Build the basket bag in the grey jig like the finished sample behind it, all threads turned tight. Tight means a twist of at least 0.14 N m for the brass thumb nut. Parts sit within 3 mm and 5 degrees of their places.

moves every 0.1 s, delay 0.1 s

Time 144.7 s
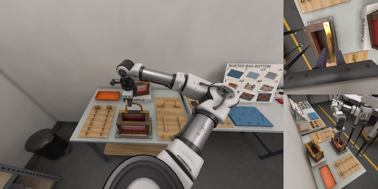C544 R485612347500600501502499600024e566562309

R534480517
R544492522
R550501525
R550505525
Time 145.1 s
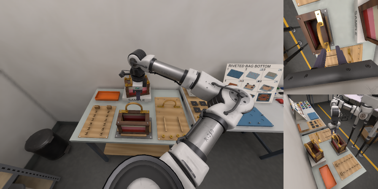C544 R502605355500600500503500600030e572560301

R547513524
R545521523
R544527522
R544527522
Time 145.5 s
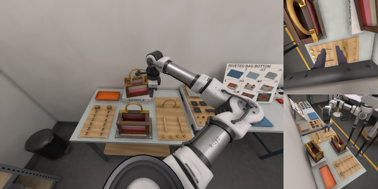C544 R518611364500600500503500600030e576564296

R544527522
R543527522
R543528522
R543527521
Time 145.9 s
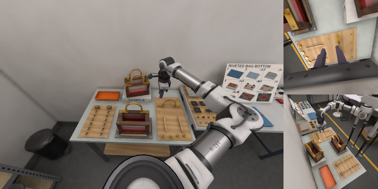C544 R536622372500600500502500600030e579571294

R541526520
R536524518
R524523513
R512520507
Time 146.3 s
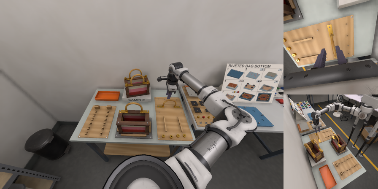C544 R552633380499600500502500600030e579576294

R504512502
hold
hold
hold
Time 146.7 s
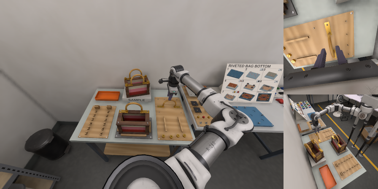C544 R554637381500600500502500600030e579578294

R500507500
R500515500500501500500
R500521499
R500522500
R499520500
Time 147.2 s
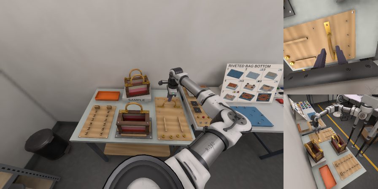C544 R554643381500600500503500600030e579582294

R500517500
R500510500
hold
hold
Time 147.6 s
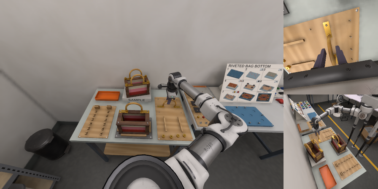C544 R554649381500600500503500600030e578584294

R500500500500500500470
R500500500
hold
hold
hold
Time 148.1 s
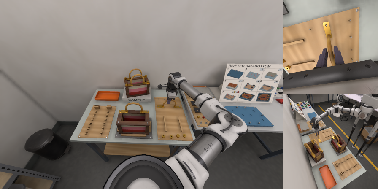C544 R554649381500600500503500600013e578584294

hold
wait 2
R500487500e500497501
R498473499
R491460493
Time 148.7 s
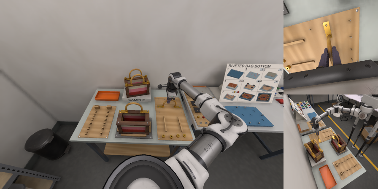C544 R554646381500600500503500600011e578582294

R483454486
R475452480
R471453477
R469455475
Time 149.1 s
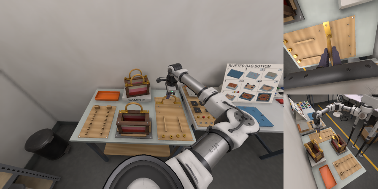C544 R548630376500600500503500600011e580575292

R469455475
R468455476
R469455476e497470496
R469455476e494462496
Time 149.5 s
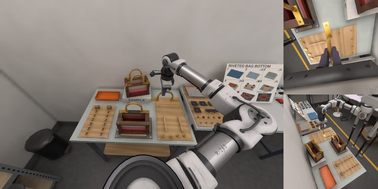C544 R533609365500600501503499600011e580562289

R468456475e493464496
R466462473e493473498
R463471471e493480500
R459483468499500500500e493484502
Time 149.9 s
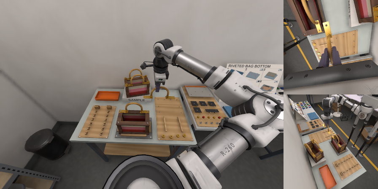C544 R522594356500600501503499600011e578552288

R455494465e492487505
R454505464e493494509
R455513464e493503514
R458524467
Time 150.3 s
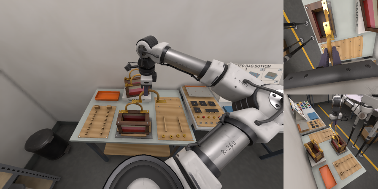C544 R505591342501600500503500600011e575547289

R462533471
R466537474
R471536477
R481531484
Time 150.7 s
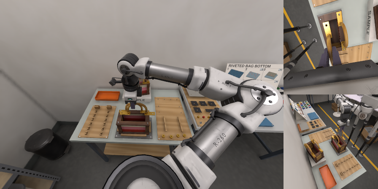C544 R489602330501600500503500600011e572549296

R490524492
R497514497
hold
hold
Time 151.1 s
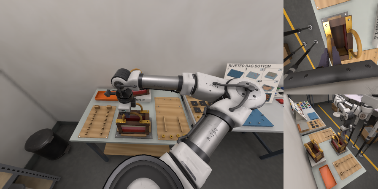C544 R483613325500600500503500600011e569551300

R500499501
hold
hold
R500501500
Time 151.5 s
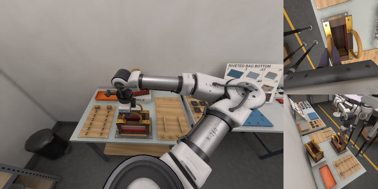C544 R483613326500600500503500600011e570551300

R500503501500499500500
R500505501
R501505501
R501505500
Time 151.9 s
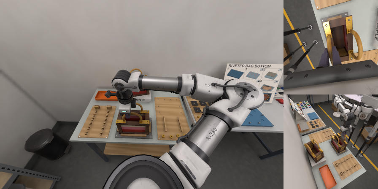C544 R483614326500600500502500600011e570552301

R500506499
R500506500
R500505500
R500504500
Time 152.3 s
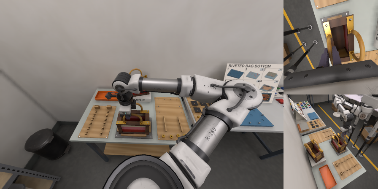C544 R483617326500600500502500600011e570553301

hold
hold
hold
R500500500500500500513
hold
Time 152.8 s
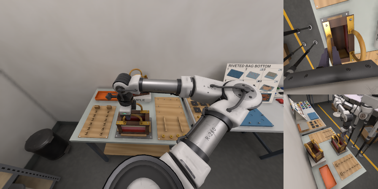C544 R483617326500600500502500600011e570554301

hold
hold
hold
hold
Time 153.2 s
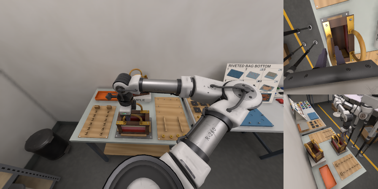C544 R483617326500600500502500600024e570554301

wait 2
R500488500
R502475500500500500510
R514468499500503500500
R528471498500507500500
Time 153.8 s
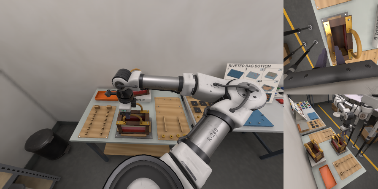C544 R484611326500600500503500600024e570552300

R544482497500511500500
R554495496500514500500
R558508495499514500500
R557516495499514499500
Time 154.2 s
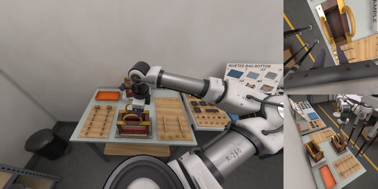C544 R503605324500600500519500598034e580551284

R554524496500514499500
R551530496500514499500
R548534496500513500500
R547536496500512500500
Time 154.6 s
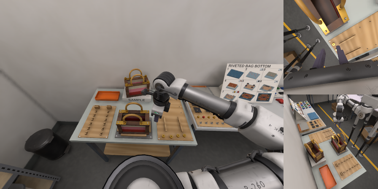C544 R524616323500600500538500593034e589559263

R547536497500512500500
R548536496500512499500
R548536496500513499500
R547536496500513499500
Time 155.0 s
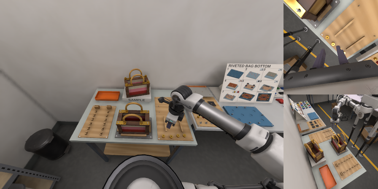C544 R544630321500600500553500585034e592568247

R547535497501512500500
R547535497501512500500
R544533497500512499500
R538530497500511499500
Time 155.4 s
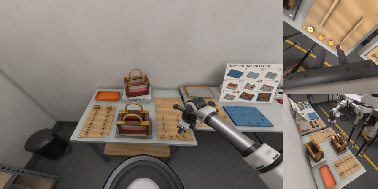C544 R563645319499600500567500574034e591575235

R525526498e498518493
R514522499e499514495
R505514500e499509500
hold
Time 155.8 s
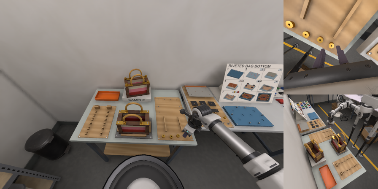C544 R572656319500600500573500569034e591582232

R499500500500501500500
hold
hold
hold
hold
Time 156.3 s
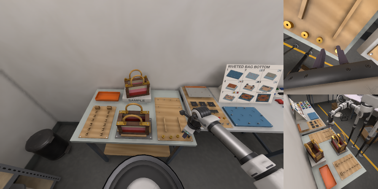C544 R572658319500600500573500568034e591584232

R504500500500492500500
R509500500500483500500
R514500499500473500500
R517500499500468499500
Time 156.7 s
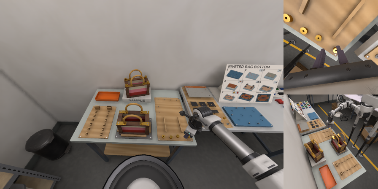C544 R575658318500600500557500582034e591583231

R515500499500471500500
R510500500500479500500
R505500500500489500500
hold
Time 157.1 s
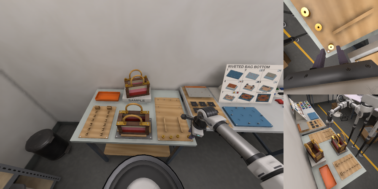C544 R579658318500600500530500595034e591581231

hold
hold
R500507500500499500500
R499514500500498500500
R499517500
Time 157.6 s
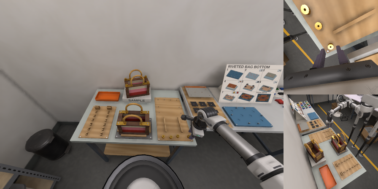C544 R580660318500600500527500596034e591582231

R500514500
R500509500
hold
hold
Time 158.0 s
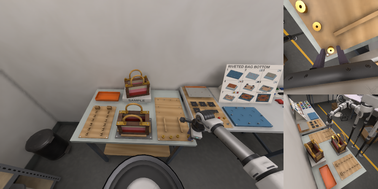C544 R579664318500600500527500596034e591584231

R500500500500500500466
hold
hold
hold
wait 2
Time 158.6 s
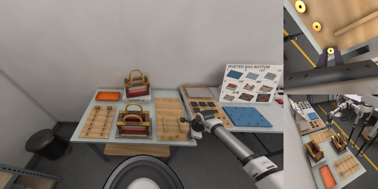C544 R579664318500600500527500596019e591584231

hold
hold
R498488501e500497499
R494476502500498500500e500492500
R481468505500487500500
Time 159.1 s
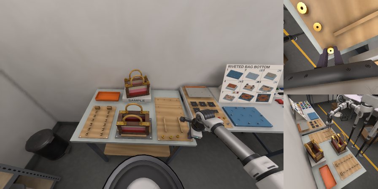C544 R579662318500600500527500596018e591584231

R468467508500476500500
R458467511500469500500
R455466512499468500500
R453466512499468500500
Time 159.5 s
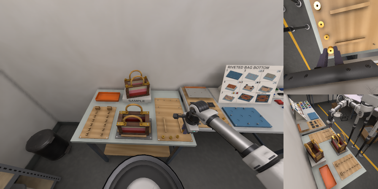C544 R563647323501600500488500599018e592576238

R453466512500468501500
R453466512500468501500
R453466511500468501500e498488533
R454466512500468500500
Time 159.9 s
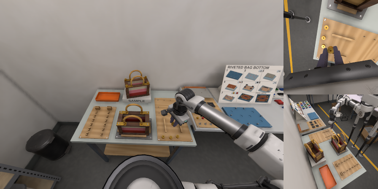C544 R544633328500600500445500584018e591568251

R454467512500468500500
R454466512500468500500
R453467511500468501500
R454466512499468501500
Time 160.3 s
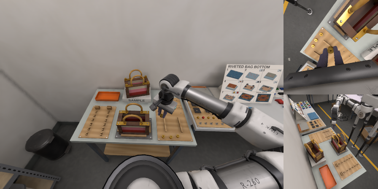C544 R528620332501600500417501556018e589563264

R454467512499468500500
R453472513500467500500
R451478513500467500500
R449487513500465501500
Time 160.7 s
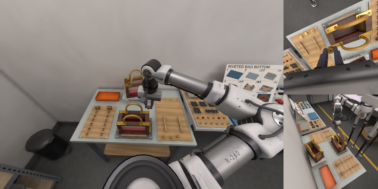C544 R509607337501600499401501512018e582558282

R446495514500462501500
R445500514501461501500
R444501515501461500500
R445501514501462500500
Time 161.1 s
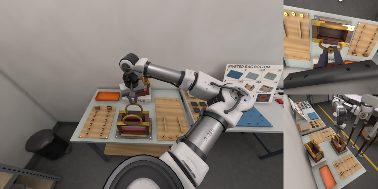C544 R487605342500600500408500460018e570558303

R448502513500464500500
R463512510500474501500
R479523506500485501500
R492531503501494501500
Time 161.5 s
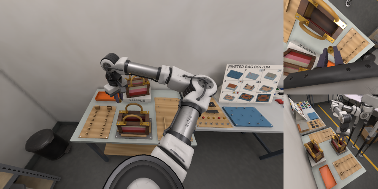C544 R468610347500600499435500424018e553562320

R498533501501498500500
R500531500
R500525499
R500514499
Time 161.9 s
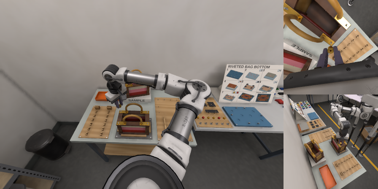C544 R467621348500600500437500423018e553567321

R501505500
hold
hold
hold
R500502500499500500500
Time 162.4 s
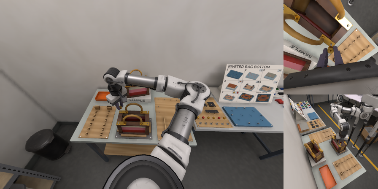C544 R467623347500600500436500423018e553569321

R500504500
R500506499
R500506499
R500506500
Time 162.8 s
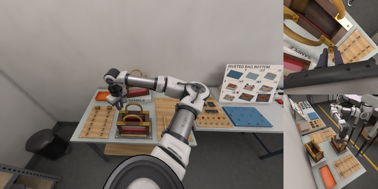C544 R467626347500600499436500423018e553570321

R500506500
R500506500
R500506500
R500506500
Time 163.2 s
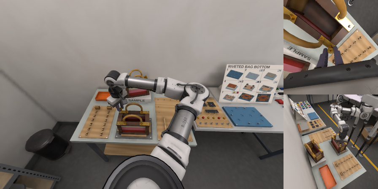C544 R467628347500600499436500423018e553571321

R500506500
R500506500
R500506500
R500506500
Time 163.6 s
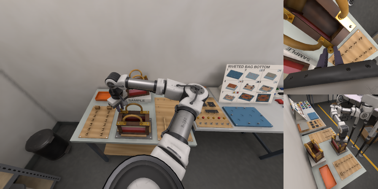C544 R467630347500600499436500423018e553572321

R500500500
hold
hold
hold
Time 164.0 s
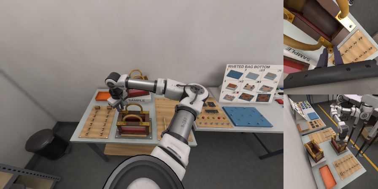C544 R467630347500600499436500423018e553572321

hold
hold
R500493500
R500487500
R500484500
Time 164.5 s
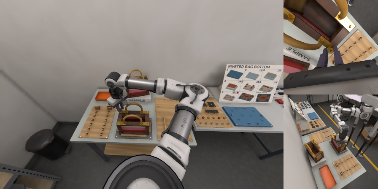C544 R467628347500600499436500423018e553571321

R500486500
R500491500
hold
hold
